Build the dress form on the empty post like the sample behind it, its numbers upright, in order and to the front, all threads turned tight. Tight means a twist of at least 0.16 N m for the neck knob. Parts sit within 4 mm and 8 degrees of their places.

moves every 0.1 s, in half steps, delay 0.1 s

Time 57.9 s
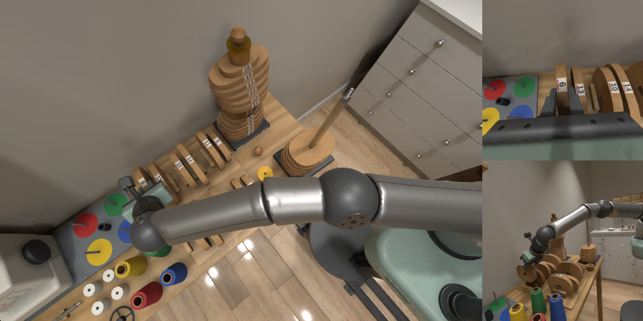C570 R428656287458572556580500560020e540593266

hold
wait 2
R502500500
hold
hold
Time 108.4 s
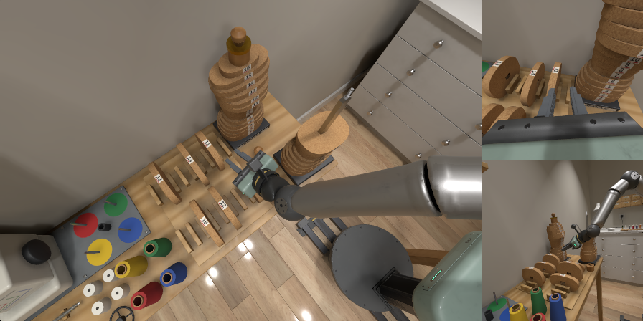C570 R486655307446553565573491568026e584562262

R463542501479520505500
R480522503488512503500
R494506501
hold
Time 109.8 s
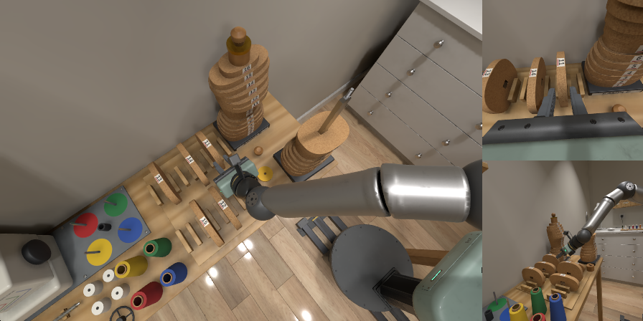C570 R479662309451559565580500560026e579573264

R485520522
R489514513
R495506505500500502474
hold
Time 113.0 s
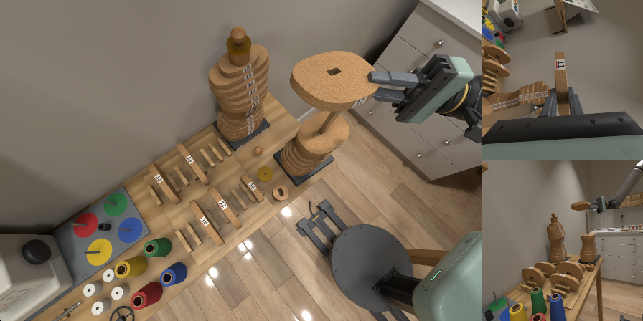C570 R560582316400498508502400509019e645518254

R563522513527484493500
R535514508516490496500
hold
hold
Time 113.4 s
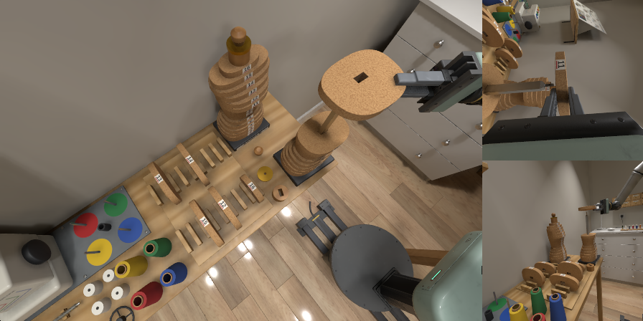C570 R567585317400501502499400500019e647519257

R499500502
hold
hold
R500522500e485508516
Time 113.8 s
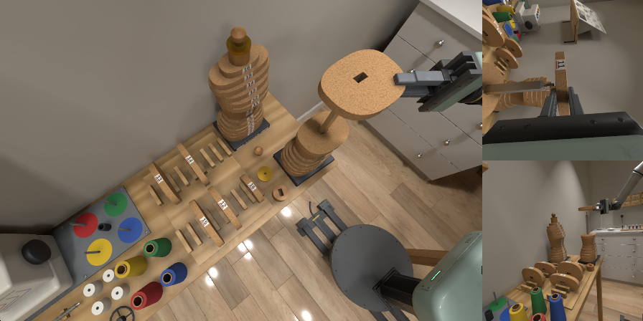C570 R567586317400501502499400500019e646519257

R500546500
R498552500500500502500
R500548500
R500550500
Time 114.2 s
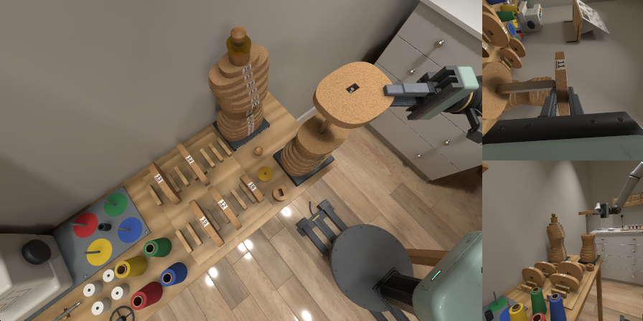C570 R566596317400500502500400500019e642523265

R500556500
R500570500
R500586500
R500592500
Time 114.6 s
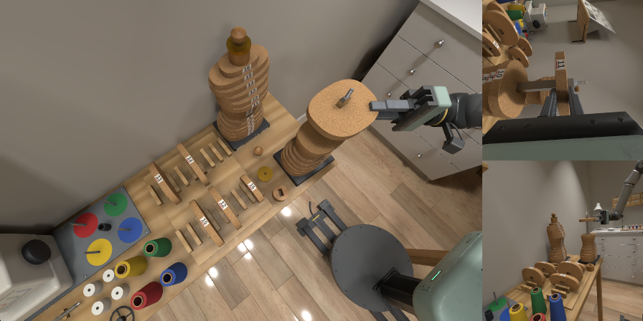C570 R566611317400500502500400499019e637531277

R500588500500500500510
R500570500500500498507
R500550500
R502526500
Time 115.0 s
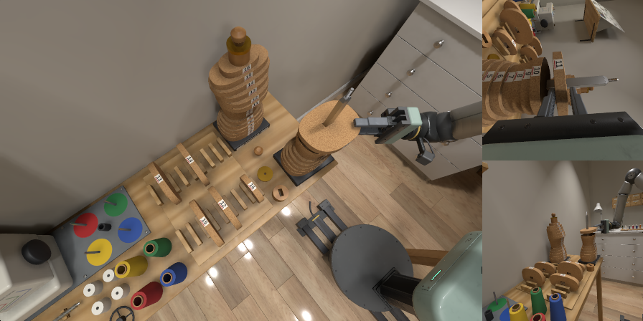C570 R566628317400500502500400500026e633541289

hold
hold
R500500500
hold
hold
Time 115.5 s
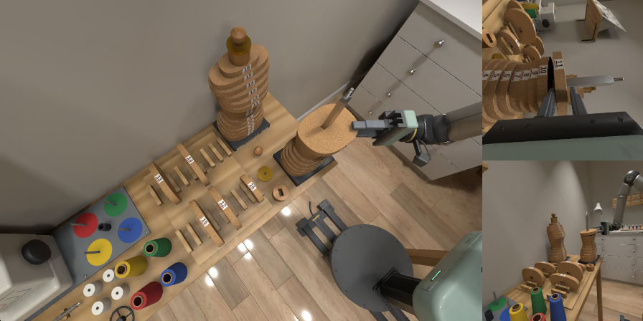C570 R567628317400501502499400500026e633542289

hold
hold
R500500498
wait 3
R534496498
R561486495496502501500e523484492
R530454489481504498500
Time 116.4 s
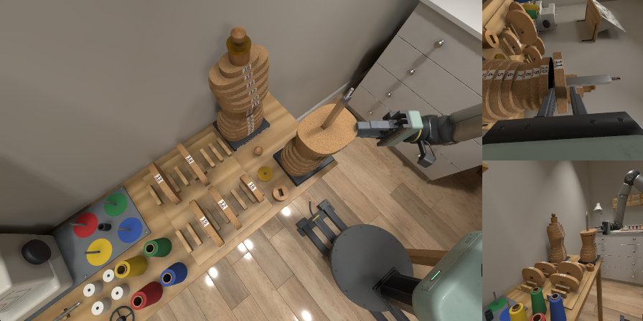C570 R574626316400501504499400503026e635540289

R476430479468508497500
R433446471464512496500
R410472470462514495500
R400490469462518495500
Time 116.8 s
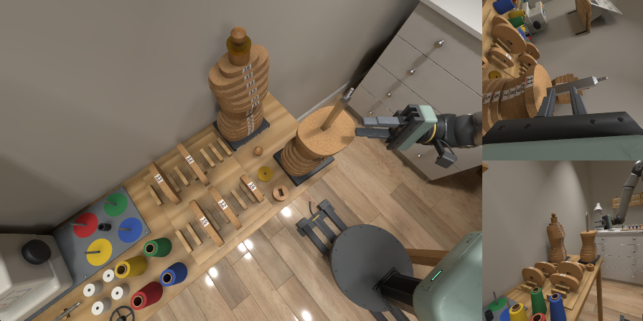C570 R561616311401505510498404528026e635529274

R399500467462520497500
R402510468460524495500
R407516471460526495500
R414520470460526495500
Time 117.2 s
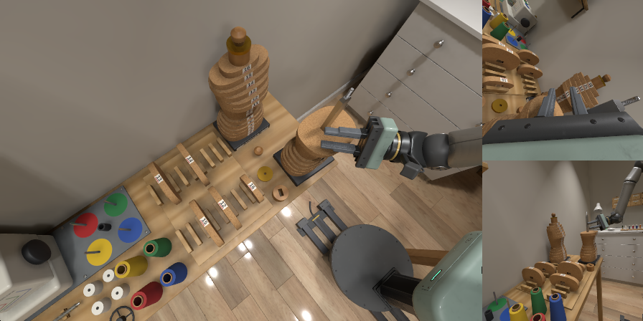C570 R537618303405515526503419559026e627528267

R420528468460528495500e454506472
R429534464460528497500e449512476
R435540460461528499500
R441544459461528501500
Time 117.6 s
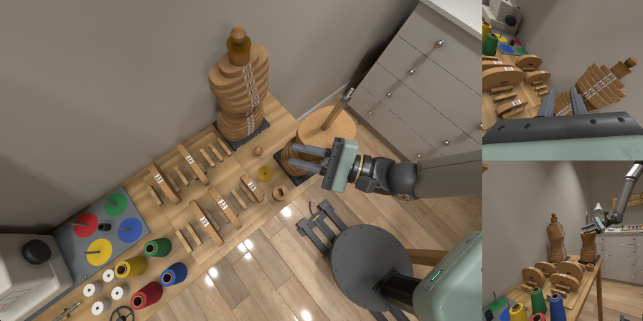C570 R521626295412526539517441579026e617530262

R445548454461530501500
R449552451463532501500
R452554448466532502500
R454556447466534504500
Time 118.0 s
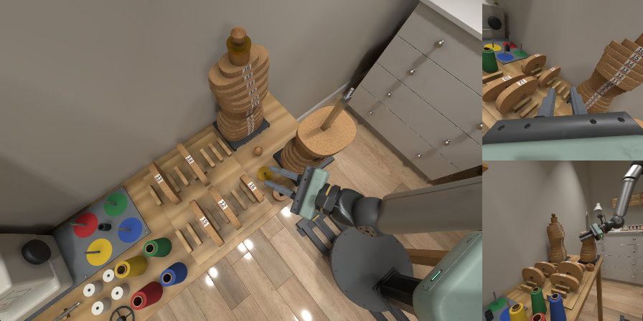C570 R511636285421536549535462585026e604537258

R458558446466536504500
R459558442468536504500
R461558442470538505500
R464558439472540505500e440554463
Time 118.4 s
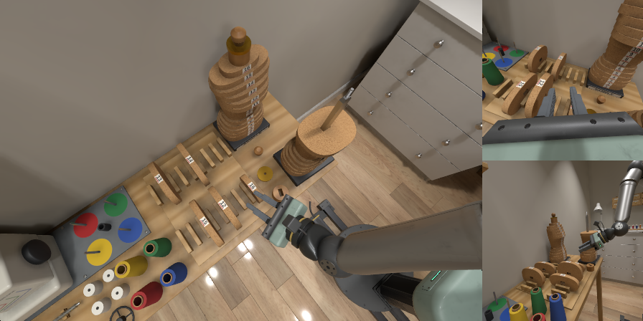C570 R502649272434547559560485579026e590548253

R467556440474538502500
R470548446476532502500
R477538458480526503500
R488520476490516500500
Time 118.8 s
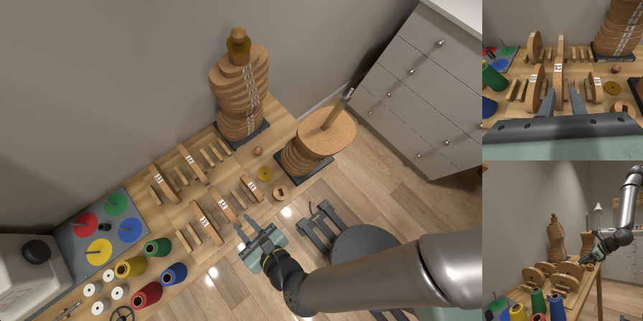C570 R495660260449557564578499563026e580559247

hold
hold
hold
R491510513
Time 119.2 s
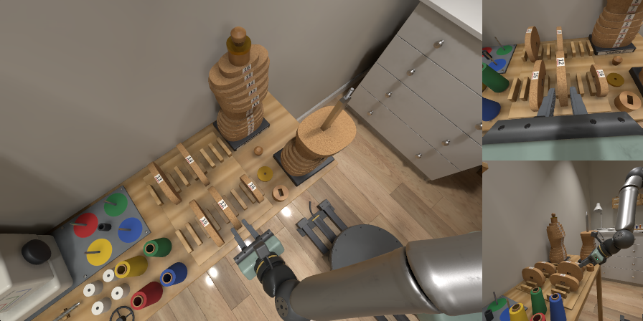C570 R494661260451558565579499561026e579560246

R481520523
R480526526
R483520523
R489512515
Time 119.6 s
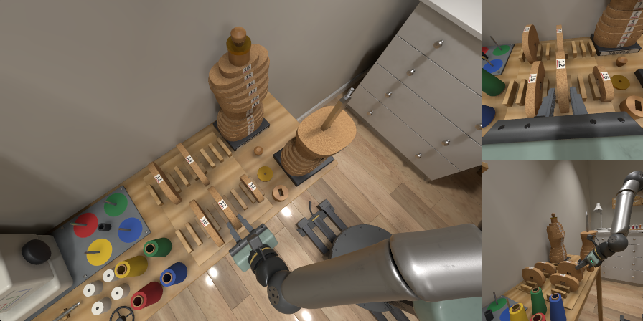C570 R490665265451558565579499561026e577565248

R496504507499500502474
hold
R500502500
hold
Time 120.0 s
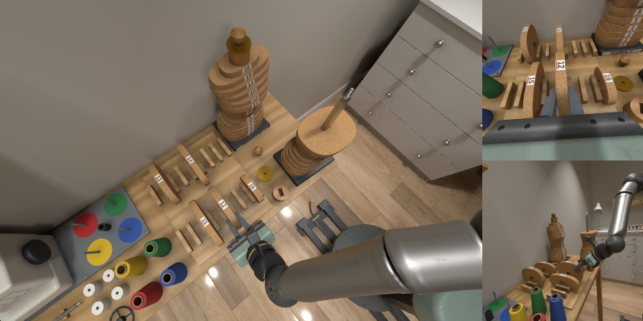C570 R490666265450558565580500561019e577565249

R500494500
R500464500
R500426502502498500500
R507402511508494500500
R516398523517488502500
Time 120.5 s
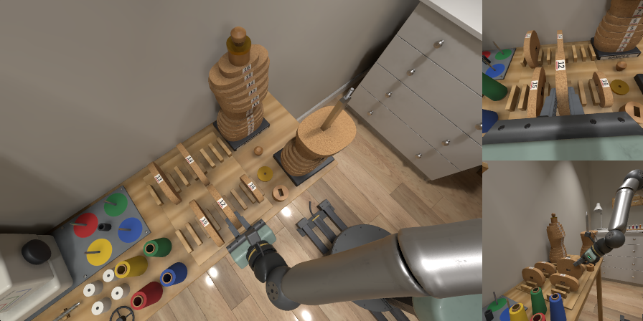C570 R491652266449557565578499563019e582556249

R527402537528480504500
R534408547536474504500
R537416551540472503500
R539422550540472503500
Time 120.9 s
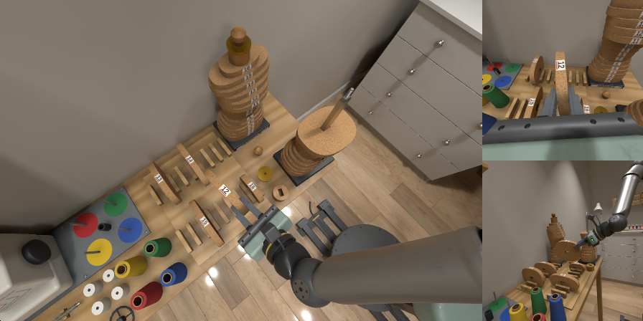C570 R497633275437541566567486573019e595541249

R541426550539474501500
R541428550541474500500
R541428548543474500500
R544428547541474500500
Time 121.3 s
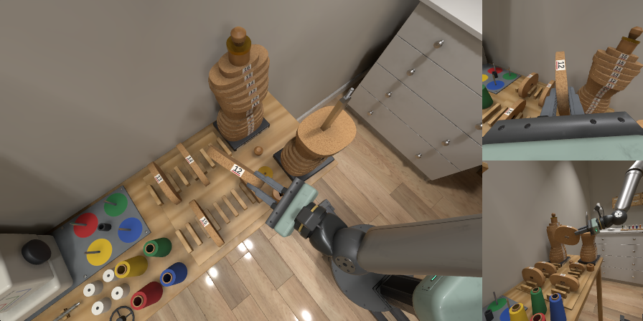C570 R506617286424521561551462577019e607532251

R546428544541476498500
R548428544543476498500
R550430543545476497500
R554432542544478495500
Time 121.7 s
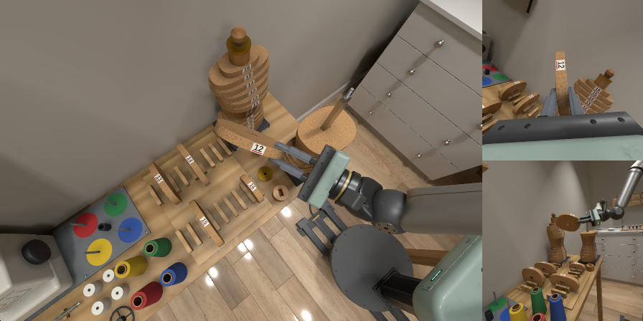C570 R518599297412502548535434567019e621525252

R557434538544478495500
R560438537544478495500
R567444537544478493500
R571452536543478491500
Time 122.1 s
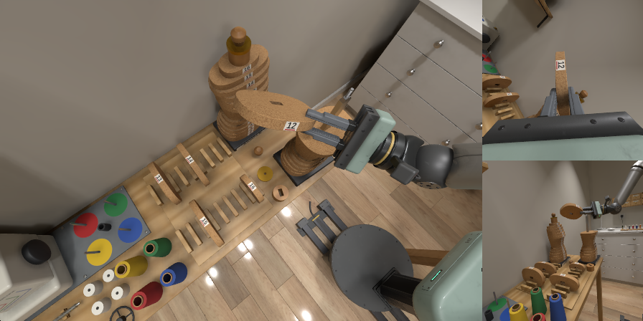C570 R532585305405493531521413545019e633520252

R579468536543480491500
R589484536543480490500
R594502532540478486500
R596514530536478487500
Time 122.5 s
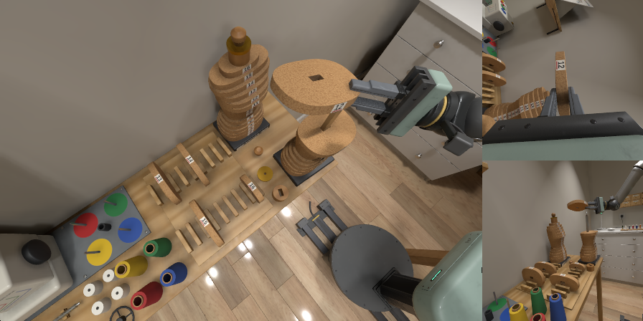C570 R552581313401495513508402517019e642518253

R583520527530482489500
R565520521522486490500
R535514510513492495500
hold
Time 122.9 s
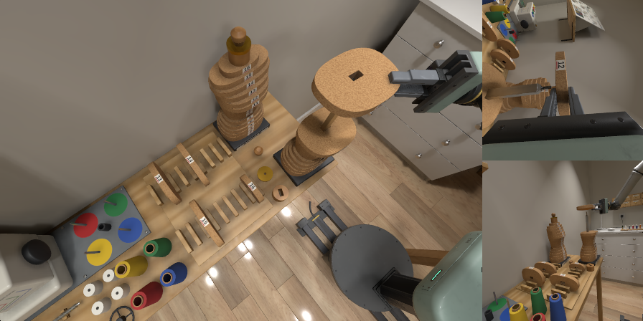C570 R566585318400500502500400500019e645519258

hold
hold
R500498500
hold
hold
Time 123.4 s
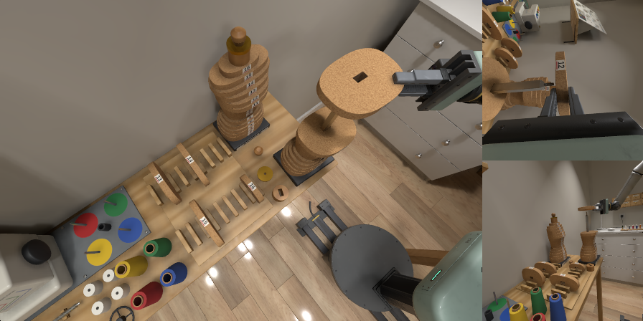C570 R566585318400500502500400500019e645519258

hold
R500498500
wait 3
R500526500
R500552498e475516533
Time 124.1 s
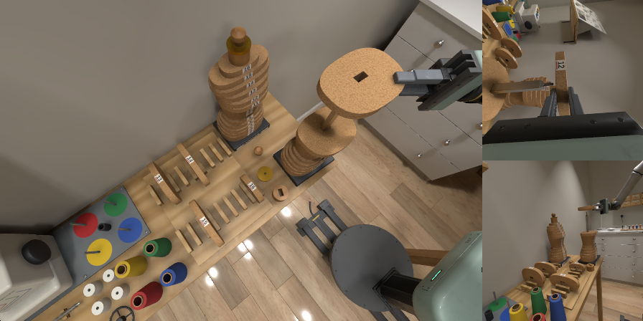C570 R566585318400500502500400500019e644520259

R498558500
R500554498
R502560500
R500572500
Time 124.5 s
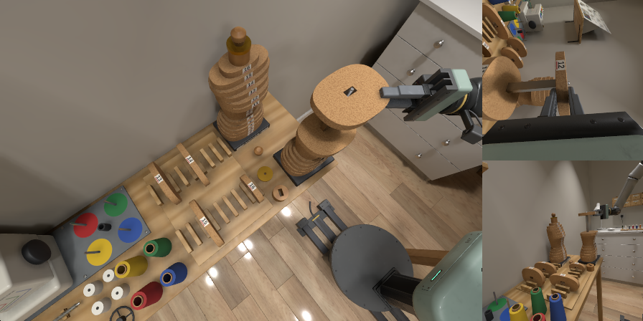C570 R566598317400500502500400500019e638525268

R498586500
R500592500500500500510
R500580500500500498507
R500558500
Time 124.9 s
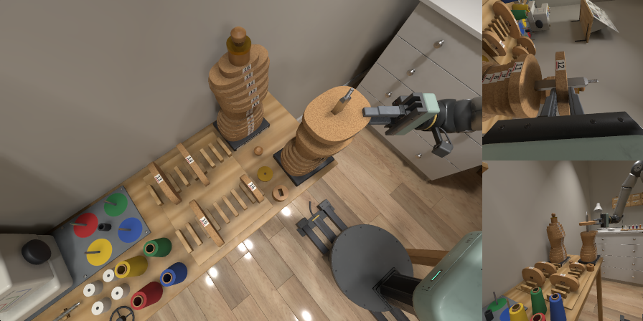C570 R566617317400500502500400500027e632535282

R500532500500500500500
R500510500
hold
hold
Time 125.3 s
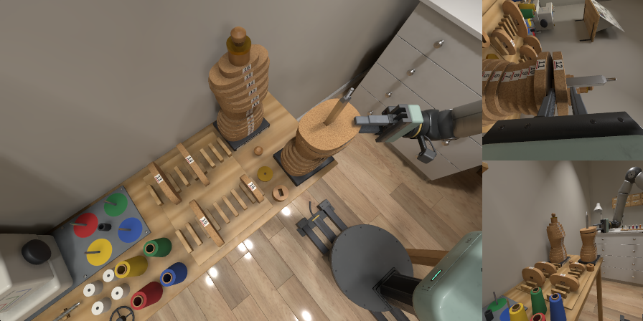C570 R566623318400501502499400500027e631538285

hold
hold
R536494497498500500500
R562484493496500499500
R528456487485504498500
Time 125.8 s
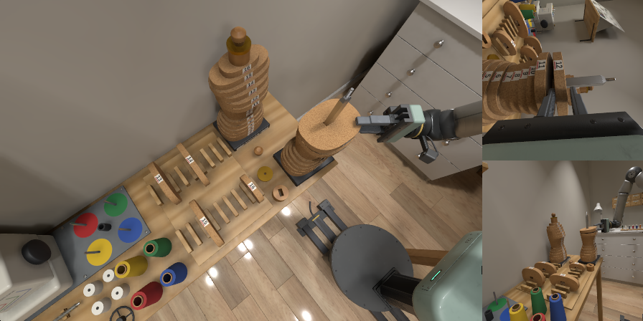C570 R571623317400501502499400501028e634537284

R474432478472508495500
R431446470468510494500
R410470469468514494500e479470433
R401490467468516495500
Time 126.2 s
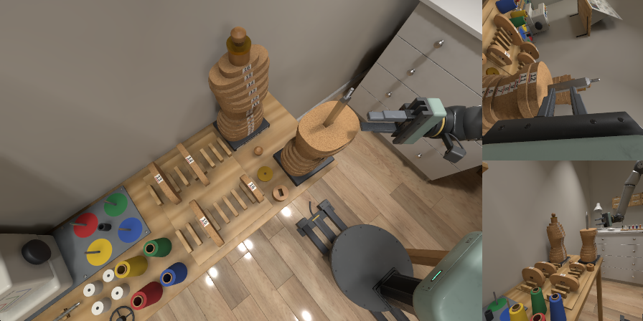C570 R560611311401507509495403525026e635526268

R399500465470518495500
R402508468470520495500
R401514467468522495500
R401520465466524496500
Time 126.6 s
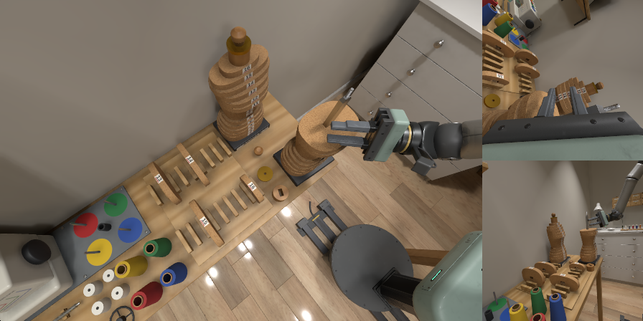C570 R541612304403513519497411545026e627525261

R403526464467526498500
R407532463467528498500
R408538463465528498500e439522476
R410542462465528498500
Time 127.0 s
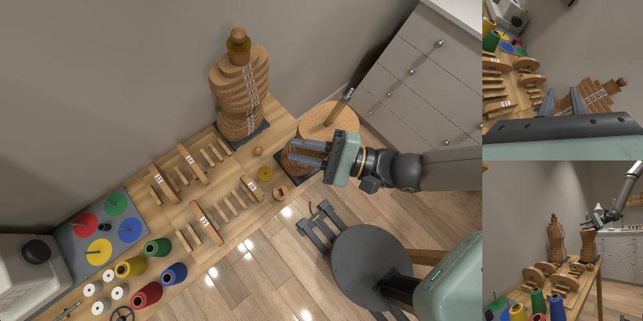C570 R519617296408522534507426567026e615529257

R410548462465528500500
R414552461467530502500
R418556460467530502500
R419556456468530504500
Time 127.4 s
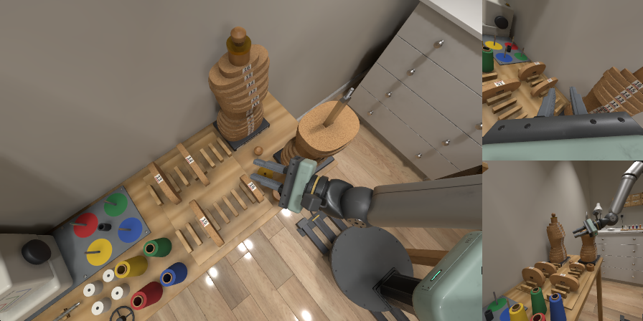C570 R500628288417532546524446581026e600538252

R424558457468532506500
R425560455468532506500e428562460
R428560452470534505500e432568459
R432560449471536507500e436574464
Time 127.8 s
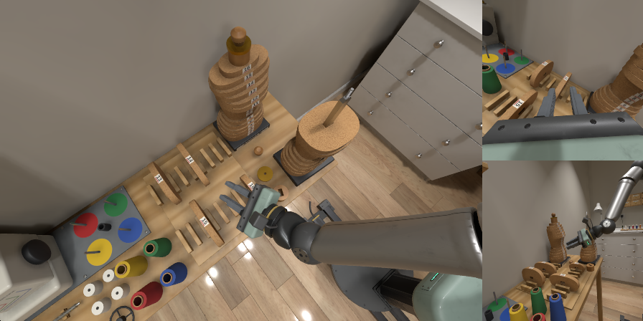C570 R480642276429542557549471582026e584552244

R434562448469536508500
R437560445469536508500
R441560444470536505500
R451552450474530504500
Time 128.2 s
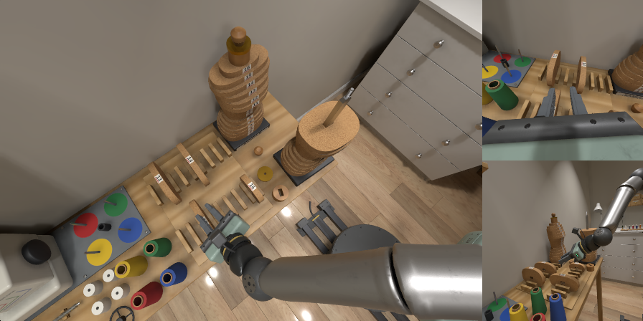C570 R468654265442552563569490572026e571572238

R464540462481524505500
R481520480489514505500
hold
R500498502500500500500
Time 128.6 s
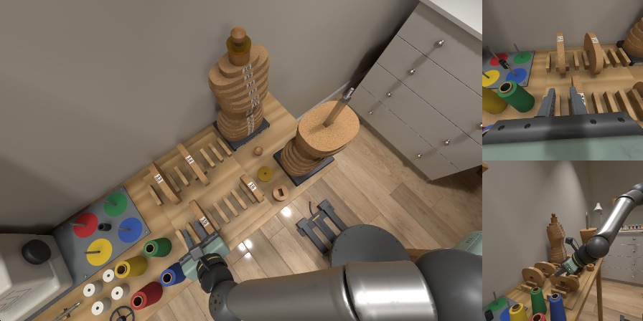C570 R461662258450558564579500561026e567582235

hold
hold
hold
hold
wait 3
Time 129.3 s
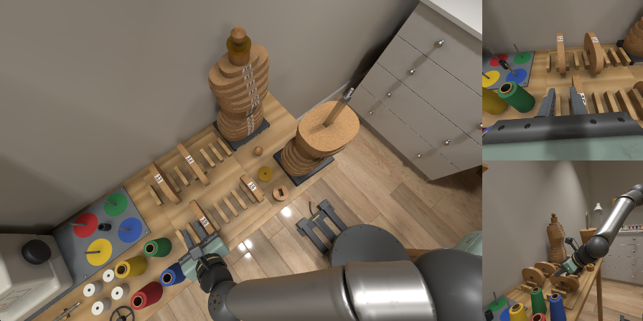C570 R461661259450558564579500561026e568582235

B505500500
B517500500
B532500500
B544500500
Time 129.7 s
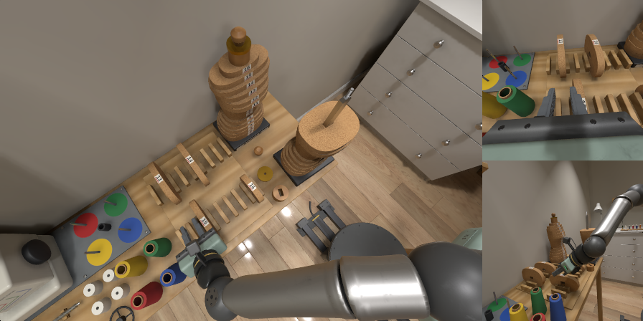C570 R457661264450558564579500561026e563582241

R499502502 B548500500
B544500500
B532500500
B515500500
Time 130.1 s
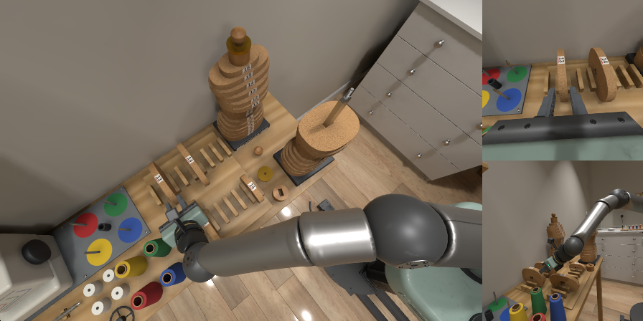C570 R445662280451558564579500561026e552583256

hold
hold
hold
hold
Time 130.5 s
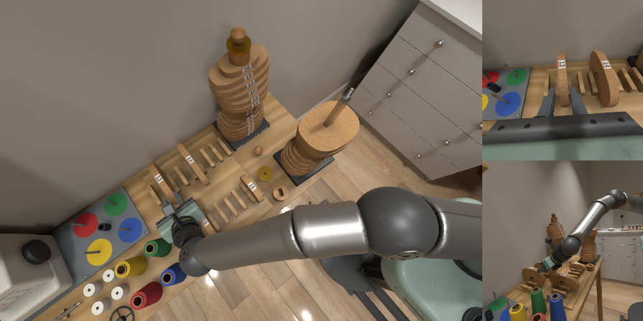C570 R445662280450558564579500561026e551583256

hold
R493512512
R483524523
R480526528
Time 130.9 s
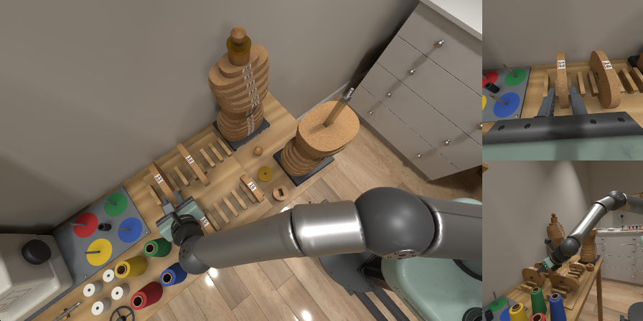C570 R443664282451558564579500561026e550586257

R483522525
R489514515
R493506506
hold
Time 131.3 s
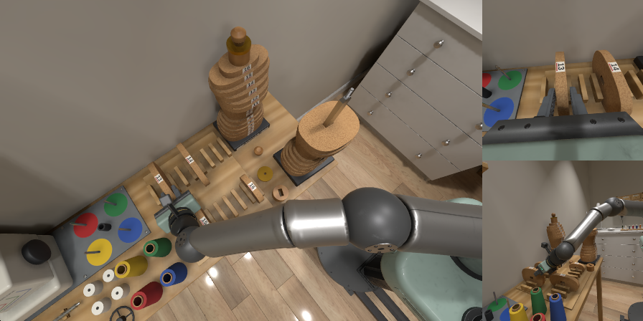C570 R440667286451558564579500561026e549592258

hold
R500500500500498500474
hold
hold
